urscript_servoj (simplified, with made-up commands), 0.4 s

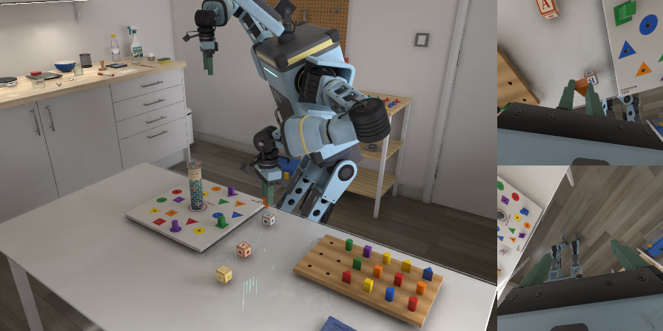R joints 1 136 44 122 -47 79 -127, 361 -237 425, 0 0 -100, 0 -100 0, 110. L joints 121 95 -124 135 72 -74 49, 282 408 123, -1 0 -100, 11 -99 0, 20. Torso joints 447. Base. Camera 615 1527 778, -21 -88 -42, -97 24 -1
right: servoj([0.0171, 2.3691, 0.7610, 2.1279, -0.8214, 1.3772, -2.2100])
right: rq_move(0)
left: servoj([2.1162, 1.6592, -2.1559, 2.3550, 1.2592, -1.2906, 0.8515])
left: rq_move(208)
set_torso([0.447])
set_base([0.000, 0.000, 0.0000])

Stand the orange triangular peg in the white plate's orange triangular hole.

right: servoj([0.0176, 2.3681, 0.7610, 2.1283, -0.8212, 1.3772, -2.2101])
left: servoj([2.0435, 1.2884, -2.1138, 2.3830, 1.2544, -1.2417, 1.2289])
left: rq_move(253)
set_base([0.000, 0.000, 0.0004])
